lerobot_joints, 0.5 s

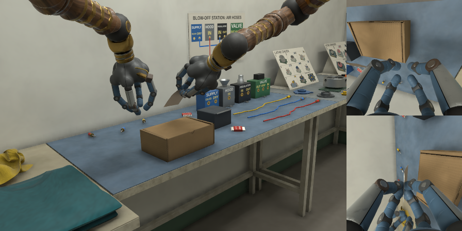R joints 32 73 -118 124 5 -90 -30, 664 -30 220, 82 1 -57, -41 70 -58, 2, tips 0 -12 178, 10 0 177, -1 10 177, -11 -2 178. L joints 50 81 -107 105 78 -55 12, 697 156 188, 17 -30 -94, -68 65 -34, 30, tips 0 24 178, 25 0 179, 0 -25 179, -25 0 179. Torso joints 466. Base. Camera -164 712 436, 74 -61 -27, -65 -76 -4
{"right_j1.pos": 32.1, "right_j2.pos": 72.5, "right_j3.pos": -118.0, "right_j4.pos": 123.6, "right_j5.pos": 5.1, "right_j6.pos": -90.0, "right_j7.pos": -30.3, "right_grip.pos": 1, "right_thumb_x.pos": 0.0, "right_thumb_y.pos": -12.0, "right_thumb_z.pos": 177.9, "right_index_x.pos": 10.4, "right_index_y.pos": -0.4, "right_index_z.pos": 177.0, "right_middle_x.pos": -0.9, "right_middle_y.pos": 9.8, "right_middle_z.pos": 177.4, "right_ring_x.pos": -11.2, "right_ring_y.pos": -1.8, "right_ring_z.pos": 177.6, "left_j1.pos": 50.2, "left_j2.pos": 81.5, "left_j3.pos": -107.0, "left_j4.pos": 104.6, "left_j5.pos": 78.1, "left_j6.pos": -55.4, "left_j7.pos": 12.3, "left_grip.pos": 15, "left_thumb_x.pos": 0.0, "left_thumb_y.pos": 24.4, "left_thumb_z.pos": 178.4, "left_index_x.pos": 25.0, "left_index_y.pos": 0.0, "left_index_z.pos": 179.0, "left_middle_x.pos": 0.5, "left_middle_y.pos": -24.8, "left_middle_z.pos": 179.3, "left_ring_x.pos": -25.0, "left_ring_y.pos": -0.3, "left_ring_z.pos": 179.1, "t1.pos": 465.7, "forward.pos": 0.0, "left.pos": 0.0, "turn_left.pos": 0.0}

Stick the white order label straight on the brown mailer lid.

{"right_j1.pos": 27.1, "right_j2.pos": 66.5, "right_j3.pos": -121.3, "right_j4.pos": 117.1, "right_j5.pos": -0.4, "right_j6.pos": -90.8, "right_j7.pos": -27.5, "right_grip.pos": 0, "right_thumb_x.pos": 0.0, "right_thumb_y.pos": -1.6, "right_thumb_z.pos": 171.4, "right_index_x.pos": -3.7, "right_index_y.pos": 0.4, "right_index_z.pos": 169.0, "right_middle_x.pos": -0.2, "right_middle_y.pos": -4.3, "right_middle_z.pos": 168.2, "right_ring_x.pos": 3.7, "right_ring_y.pos": -1.0, "right_ring_z.pos": 168.1, "left_j1.pos": 45.4, "left_j2.pos": 81.8, "left_j3.pos": -107.1, "left_j4.pos": 102.3, "left_j5.pos": 78.6, "left_j6.pos": -57.8, "left_j7.pos": 15.0, "left_grip.pos": 15, "left_thumb_x.pos": 0.0, "left_thumb_y.pos": 24.6, "left_thumb_z.pos": 178.8, "left_index_x.pos": 25.0, "left_index_y.pos": 0.0, "left_index_z.pos": 179.2, "left_middle_x.pos": 0.5, "left_middle_y.pos": -24.7, "left_middle_z.pos": 179.4, "left_ring_x.pos": -24.9, "left_ring_y.pos": -0.3, "left_ring_z.pos": 179.3, "t1.pos": 465.2, "forward.pos": 0.0, "left.pos": 0.0, "turn_left.pos": 0.0}
